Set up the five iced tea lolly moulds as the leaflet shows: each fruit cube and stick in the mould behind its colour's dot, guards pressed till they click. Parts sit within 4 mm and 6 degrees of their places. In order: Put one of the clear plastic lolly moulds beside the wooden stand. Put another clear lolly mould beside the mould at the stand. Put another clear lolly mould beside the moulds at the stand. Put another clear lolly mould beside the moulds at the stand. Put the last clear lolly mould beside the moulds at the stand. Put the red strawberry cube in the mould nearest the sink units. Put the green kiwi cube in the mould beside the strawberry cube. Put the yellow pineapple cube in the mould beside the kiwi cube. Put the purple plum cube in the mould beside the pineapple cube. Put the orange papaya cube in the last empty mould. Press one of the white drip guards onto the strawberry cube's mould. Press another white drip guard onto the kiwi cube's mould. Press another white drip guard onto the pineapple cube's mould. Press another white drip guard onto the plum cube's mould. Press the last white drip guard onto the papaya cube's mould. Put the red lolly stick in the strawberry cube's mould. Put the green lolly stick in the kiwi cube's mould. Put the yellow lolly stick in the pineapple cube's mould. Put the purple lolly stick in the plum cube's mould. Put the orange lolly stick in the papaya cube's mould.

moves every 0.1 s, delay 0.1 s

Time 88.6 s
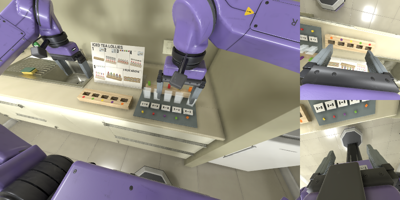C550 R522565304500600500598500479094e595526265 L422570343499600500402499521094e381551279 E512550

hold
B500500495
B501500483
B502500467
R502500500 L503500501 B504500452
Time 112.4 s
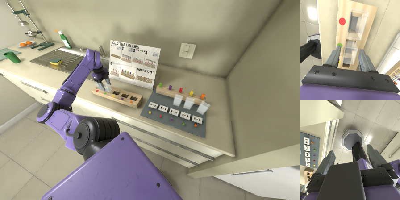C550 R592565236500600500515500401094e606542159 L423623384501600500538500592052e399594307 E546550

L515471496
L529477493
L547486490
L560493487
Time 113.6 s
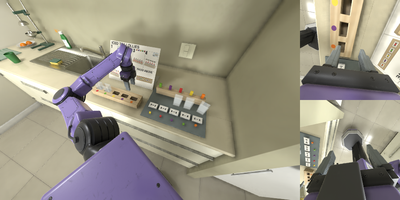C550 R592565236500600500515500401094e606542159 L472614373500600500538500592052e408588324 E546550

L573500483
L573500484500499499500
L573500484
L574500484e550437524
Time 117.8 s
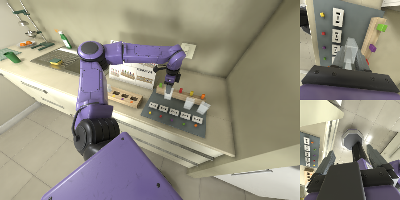C550 R592565236500600500515500401094e606542159 L529610359501600500538499592031e448548344 E546550

hold
hold
hold
hold
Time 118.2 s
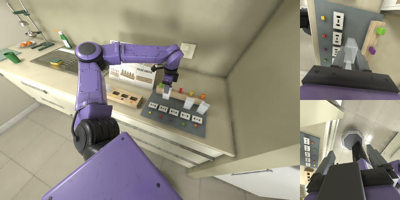C550 R592565236500600500515500401094e605542159 L527610360500600500538500592031e445549344 E546550

L493500501
L484500503
L467500506
L451500509
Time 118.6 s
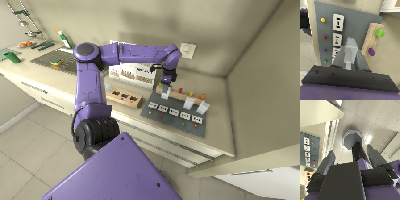C550 R592565236500600500515500401094e605542159 L525610360500600500538500592031e443549344 E546550

L437500512
L429501513
L425502513
Re500500501 L425502512e454573476
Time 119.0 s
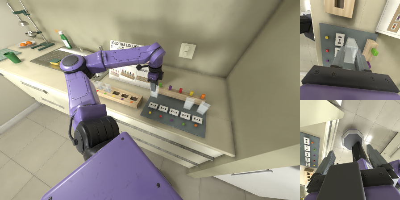C550 R592565236500600500515501401094e606542159 L505609364501600501538499592031e427559340 E546550

L425503512e462571472
L423503513
L421502514
L420501514
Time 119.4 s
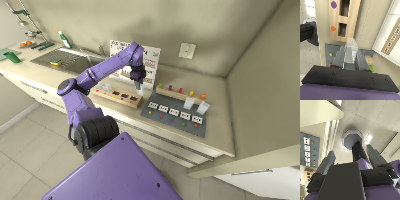C550 R592565236500600500515501401094e606542159 L485610368502600500539499592031e413581331 E546550

L420501514
L421501514e473504463
L424501513e475496465
L430501512e478491468
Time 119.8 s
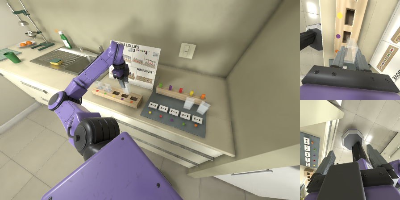C550 R592565236500600500515500401094e606542159 L458610373501600500538500592031e405590319 E546550

L446503510
L463506507
L479506504
hold
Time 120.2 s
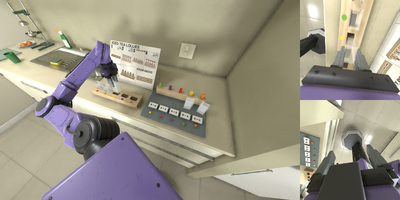C550 R592565236500600500515500401094e606542159 L441612376501600500538500592031e400588311 E546550

hold
hold
hold
L500504500
L500509500
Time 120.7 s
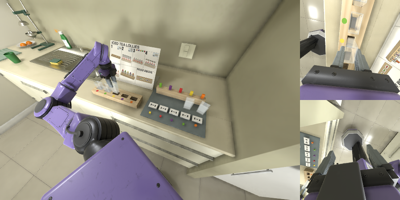C550 R592565236500600500515500401094e606542159 L440612376500600500538500592031e399588310 E546550

L500517500
L500523500
L500524500
L501521500
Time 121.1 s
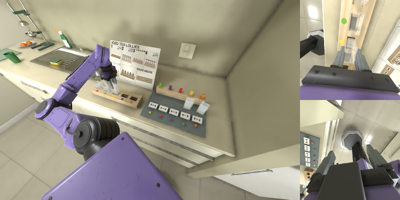C550 R592565236500600500515500401094e606542159 L440617377500600500538500592031e399590309 E546550

L501517500
L501512500
L500508499
hold
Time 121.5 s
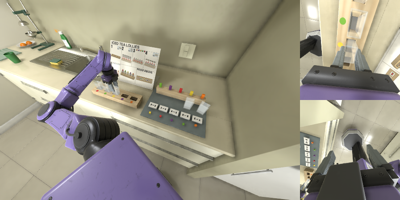C550 R592565236500600500515500401094e606542159 L440623377500600500538500592031e399593308 E546550

hold
hold
hold
L500502500499500500521
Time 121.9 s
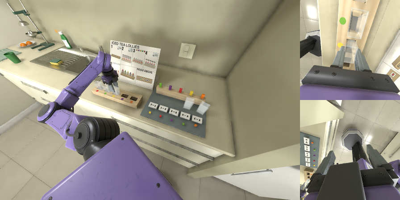C550 R592565236500600500515501401094e606542159 L440623377500600500538500592031e399594307 E546550

hold
hold
hold
L500496500
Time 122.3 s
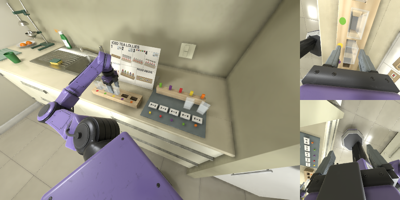C550 R592565236500600500515500401094e606542159 L440624376500600500538500592052e399594307 E546550

L500490500
L501482500
L502475499
L511474497
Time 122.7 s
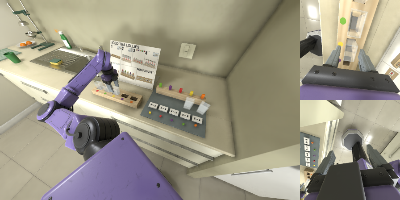C550 R592565236500600500515500401094e606542159 L440622377500600500538500592052e399593308 E546550

L524479494
L541486491
L556493488
L566497486
